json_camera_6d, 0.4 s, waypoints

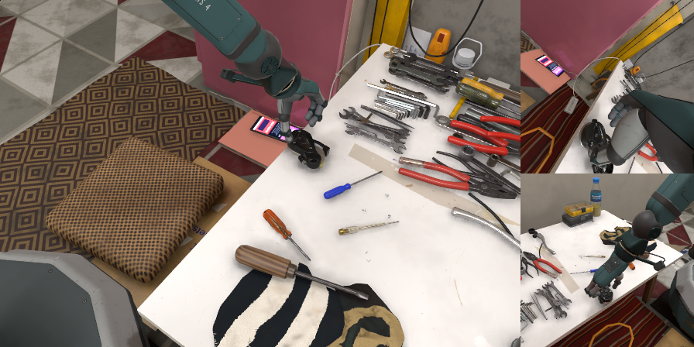R 80 -89 908, 10 77 63, 66 -52 53, 45, tips 16 11 122, 17 73 108, 4 68 114. Camera 1086, 0 -64 -76
{"arm": {"position": [0.080, -0.089, 0.908], "rotation": [-0.741, -0.365, 0.563, 0.664, -0.524, 0.533], "gripper": 0.045, "thumb": [0.016, 0.011, 0.122], "index": [0.017, 0.073, 0.108], "middle": [0.004, 0.068, 0.114]}}

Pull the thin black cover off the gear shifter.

{"arm": {"position": [0.080, -0.087, 0.911], "rotation": [-0.742, -0.365, 0.562, 0.663, -0.525, 0.534], "gripper": 0.052, "thumb": [0.014, 0.005, 0.124], "index": [0.017, 0.073, 0.108], "middle": [0.004, 0.074, 0.120]}}
